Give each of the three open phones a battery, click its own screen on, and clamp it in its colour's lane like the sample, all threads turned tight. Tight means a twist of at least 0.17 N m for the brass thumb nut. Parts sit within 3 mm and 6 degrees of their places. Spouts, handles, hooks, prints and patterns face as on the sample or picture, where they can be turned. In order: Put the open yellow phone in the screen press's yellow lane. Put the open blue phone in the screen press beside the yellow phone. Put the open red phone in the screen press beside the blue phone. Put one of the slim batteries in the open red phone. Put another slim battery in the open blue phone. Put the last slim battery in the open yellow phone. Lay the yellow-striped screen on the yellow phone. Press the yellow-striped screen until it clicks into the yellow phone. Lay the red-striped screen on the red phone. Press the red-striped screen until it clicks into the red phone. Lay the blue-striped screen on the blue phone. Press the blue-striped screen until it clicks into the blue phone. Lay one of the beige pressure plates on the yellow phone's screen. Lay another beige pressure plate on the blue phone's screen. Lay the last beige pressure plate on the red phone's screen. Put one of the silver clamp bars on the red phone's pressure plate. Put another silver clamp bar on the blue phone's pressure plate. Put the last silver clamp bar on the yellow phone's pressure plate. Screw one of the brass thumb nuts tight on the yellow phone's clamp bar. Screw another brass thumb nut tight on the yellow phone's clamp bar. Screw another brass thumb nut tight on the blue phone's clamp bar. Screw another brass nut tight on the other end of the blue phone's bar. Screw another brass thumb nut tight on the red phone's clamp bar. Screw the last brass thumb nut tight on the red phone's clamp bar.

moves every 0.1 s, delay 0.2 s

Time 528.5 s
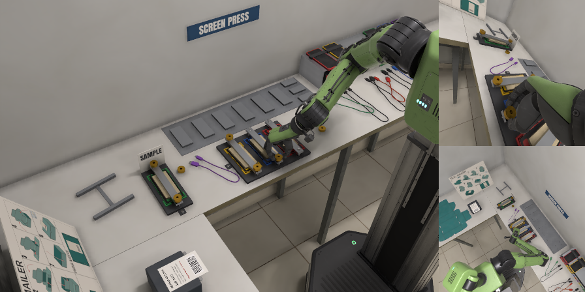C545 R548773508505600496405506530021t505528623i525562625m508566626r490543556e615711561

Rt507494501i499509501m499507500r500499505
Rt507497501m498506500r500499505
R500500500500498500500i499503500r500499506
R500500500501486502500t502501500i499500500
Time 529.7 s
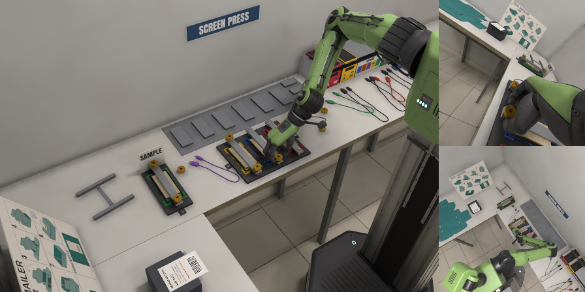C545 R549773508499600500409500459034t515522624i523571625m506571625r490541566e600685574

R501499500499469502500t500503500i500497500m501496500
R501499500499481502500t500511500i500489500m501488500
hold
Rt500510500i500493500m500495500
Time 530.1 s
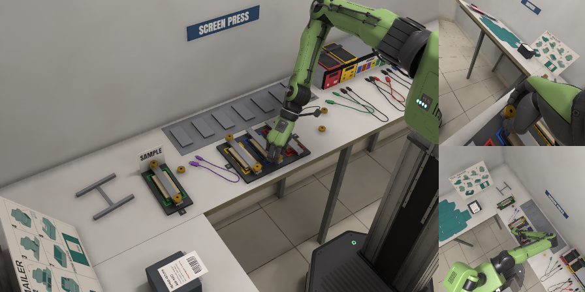C545 R549773508497600499443498418031t515523624i523570625m506569625r490541566e586672573

Rt501506498i500497499m499496498
R501500500500500500500t503523492i498489496m499488494r500500498
Rt505537482i497481492m499481490r500500497
Rt506541479i497479491m499479489
Rt506541479i497477491m498478489r500500497
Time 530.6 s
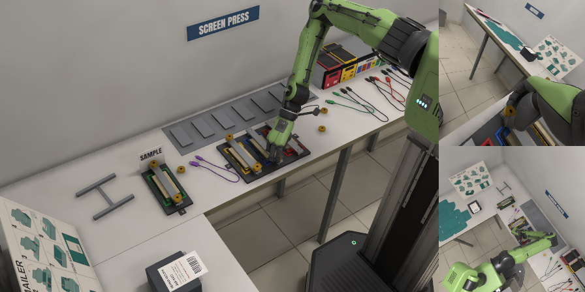C545 R549773508497600499444497417019t514530624i524564625m506563625r490541565e585671573

Rr500500497
hold
Rt507540479i494479491r500500497
R504499499500501499500t507539480i494480492m494479490
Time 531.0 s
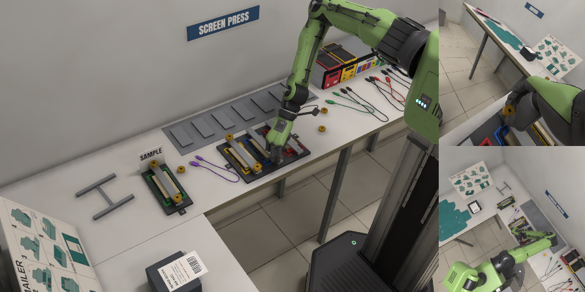C545 R548773508497600499444497417017t514530624i527562625m511562625r490541561e585671573

R503499498500509498500t507537482i494481492m494480490r500501497
R503499498500518498500t508536483
R503499498500522499500t509535484i495482493m497481491r500501498
R502499497500523499500t512535483i496480492m503486493r500501498
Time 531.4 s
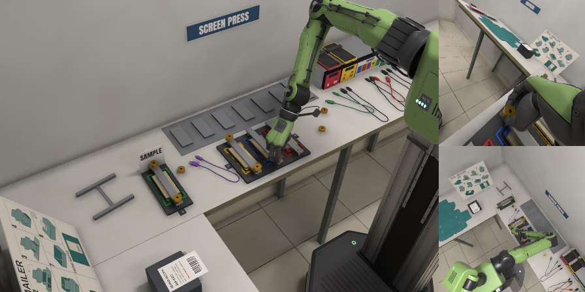C545 R548773508499600499436499423016t511531624i525563625m505561625r490541558e585672573

R502499496500523499500
R504499495499523500500
R503498496500524500500
R502498496500524500500t517533485m501487494r500501500
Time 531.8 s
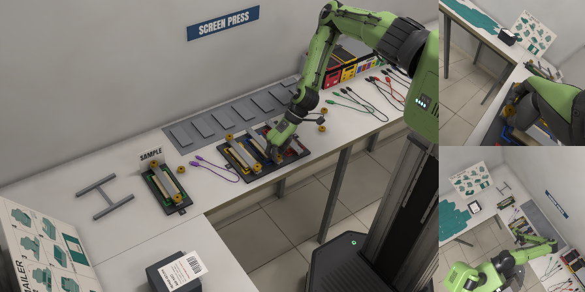C545 R548774509500600500416500445013t509532623i525563625m504558624r490542556e595680574

R501499496500524499500
R501498497500522499500t522532485i495480492m501485494
R502498496500514499500
Rt513528488i497483494
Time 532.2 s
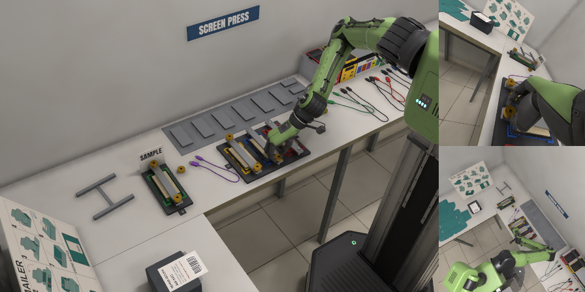C545 R548774508500600500403500477012t504534622i525562625m504559624r490543556e607693572

Rt512528488i497480493m501488494
Rt512526489i498481493m501490495
Rt514521492i497482494m501490496
Rt513516495i497484495m500492497
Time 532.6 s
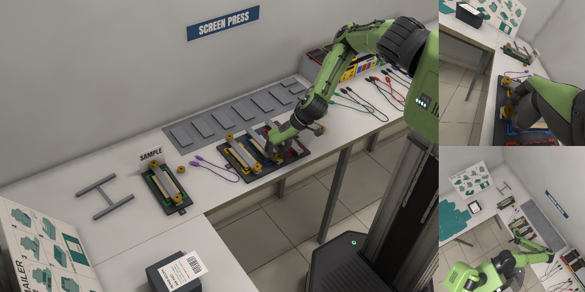C545 R548774509501600501401501489003t503541620i524563625m505554623r490543556e610698570

R501499498500500500500t513512497i497486496m500494498
hold
Rt512515496i497485496m500493498
Rm500493497
R500500499500500500500
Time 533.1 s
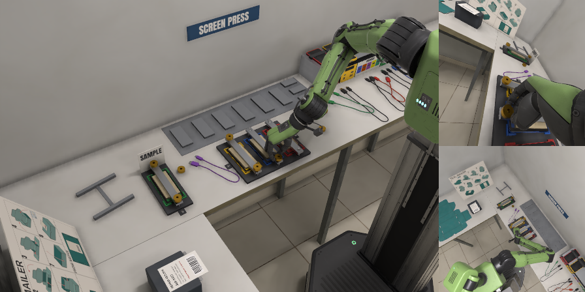C545 R548774510501600501401501489003t504539621i525562626m506553623r490543556e609697570

Rt512517495i497485495
R501500499
hold
R500500500
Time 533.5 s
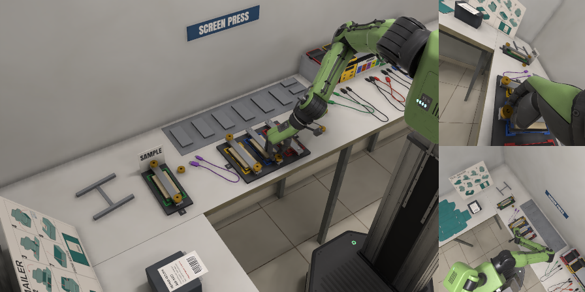C545 R547774510501600501401501489002t505539622i524561626m506552623r490543556e609697570

hold
hold
hold
hold
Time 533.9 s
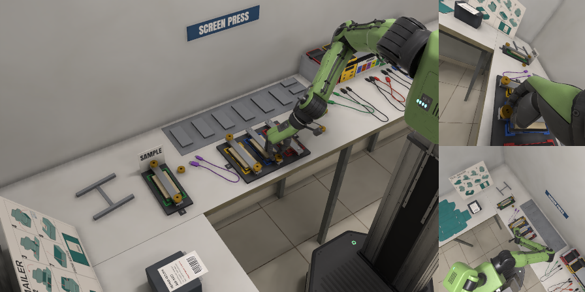C545 R547774510501600501401501489002t505539622i525561626m506551623r490543556e608696570

R503499495t511515495i497486495m499495498r500500501
R506498491499500500500t510504499i498495497m500504500r500498504
R505498491t510489502i499505499m500515502r500497507
Rt508483503i500509499m501517502r500499506
Rt510482503i499509499m501519502r500499506
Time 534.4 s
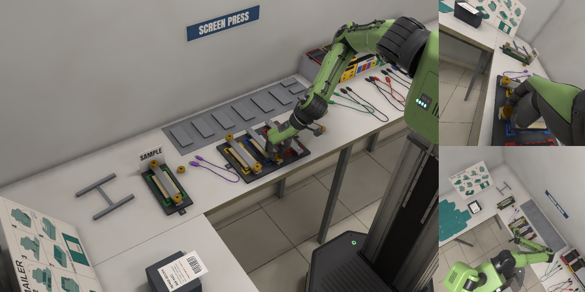C545 R548774510501600501401501490003t504540622i525562626m505552624r490543557e609697570

R502498495t511487501m501513500r500500504
Rt505495500i499502500m500504500r500499503
R499501503500498500500t501500500m500499500
R500501503499488501500t498503500
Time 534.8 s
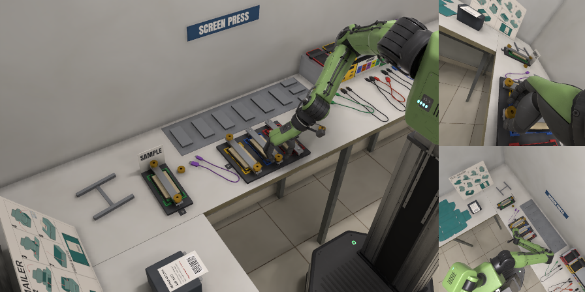C545 R549773507501600500401501489036t514522625i524572625m507573625r490541565e611699569

R500500502500477501500
R500500501500472501500
R500500500500472500500
R500500500500472500500
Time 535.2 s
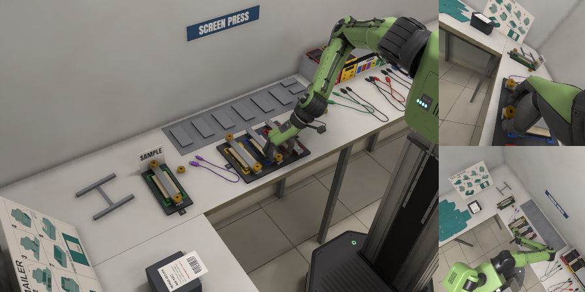C545 R549773508500600500403500477036t516521625i523572625m507572625r490540566e605691573

R500500500499471500500
R500500500499472501500
R501499500499474502500t500504500i500496500m500496500
R501499500499484501500t500512500i500488500m500488500
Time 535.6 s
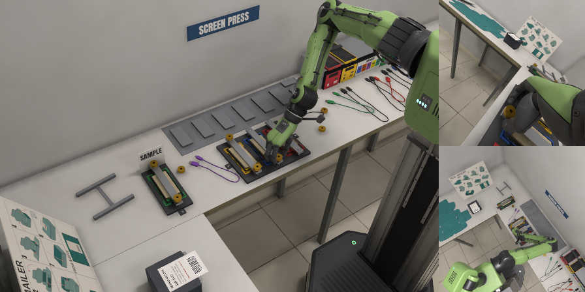C545 R549774508499600500425499433035t515522625i523572625m507572625r490540566e591676574

Rt500512500m500488500
R501500500500500500500t500505499i500498499m500498499
Rt501515495i499496498m499496497r500500498
Rt503528488i498489495m499489493r500500497
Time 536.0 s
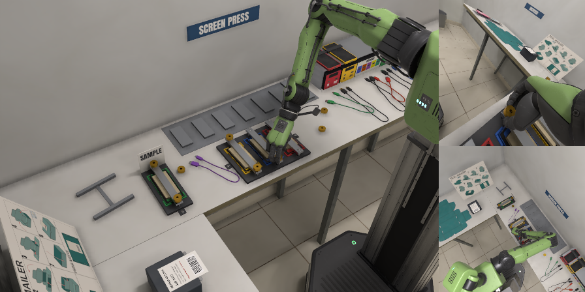C545 R549773508498600498444497417021t515528625i524564626m507564626r490540566e584671573

R500500500t504534484i498484494m499484492
Rt505531486r500500497
Rt505532486i498481494m499483493r500500497
hold
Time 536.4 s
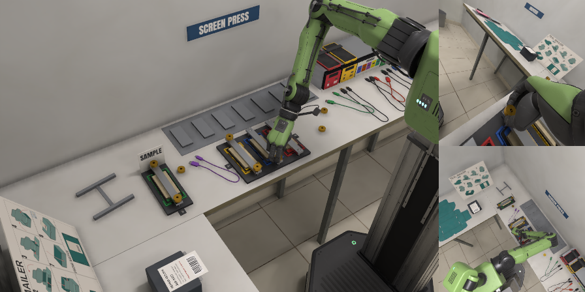C545 R549774508498600498444497417018t514531623i524565625m506564624r490540563e585671573

R500499499500501500500i497482494r500500497
R500500498501509499500t505533485m500485493
R501500498501518498500r500501497
R501499498500523499500
